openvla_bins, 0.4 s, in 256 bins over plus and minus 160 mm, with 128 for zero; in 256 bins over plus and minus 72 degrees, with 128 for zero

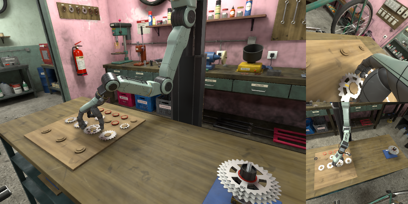R -313 124 856, 4 92 38, -98 -3 17, 82, tips 20 6 149, 30 107 150, 8 107 150, -14 48 80. Base. Camera 450, -5 -93 -37

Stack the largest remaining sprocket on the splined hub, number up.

128 131 129 128 128 128 145 128 132 128 128 127 128 128 125 128 128 128 126 128 128 128
